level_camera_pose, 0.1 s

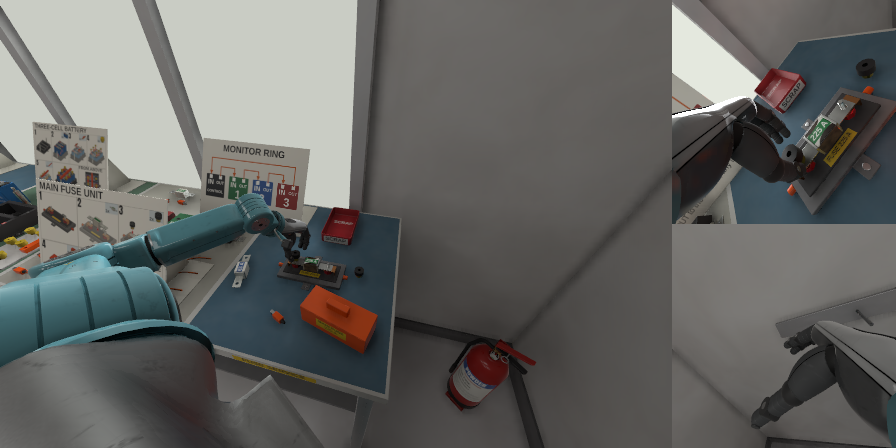R 544 204 37, 36 44 82, 91 0 -41, 96, tips 15 -12 123, 21 106 124, 4 106 125. L -113 499 510, 0 100 0, -49 0 -87, 43, tips 16 -16 125, 21 -74 125, 4 -74 125. Base. Head 44 38. Camera 562, 0 61 79, 100 0 0
R636551259536544582591500459096t500500500i500500500m500500500 L472625377500600500451500413043t500500500i500500500m500500500 B500500500 E500500

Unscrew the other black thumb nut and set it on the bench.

L472625378500600500451500413028t500492499
